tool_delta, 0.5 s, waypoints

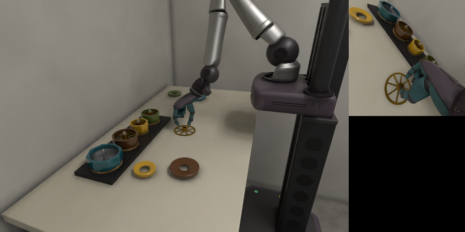R 20 448 883, 0 100 0, -100 0 -4, 19, tips 15 23 124, 15 71 125, 6 44 74, -10 40 66, -21 39 60. Base. Camera 490, -2 42 91, 100 5 0

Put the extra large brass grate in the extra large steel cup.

R499496523500500500500t500500500i500500500m500500500l500500500 B500500500
